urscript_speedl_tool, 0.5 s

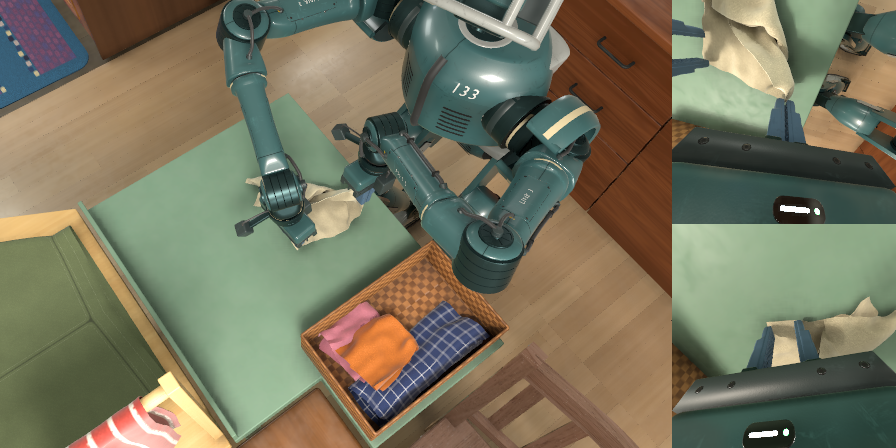R -35 1185 522, 8 100 5, -65 1 76, 29. L 103 1137 586, -10 99 -7, 78 12 61, 2. Base. Camera 1212, 4 91 42, 100 -4 0

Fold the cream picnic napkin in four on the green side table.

speedl(in_tool([-0.006, -0.001, 0.011, 0.00, 0.00, 0.33]), a=5) # right
rq_move(188) # right
speedl(in_tool([0.000, 0.000, 0.000, 0.00, 0.00, 0.00]), a=5) # left
rq_move(246) # left
set_base([0.000, 0.000, 0.000])
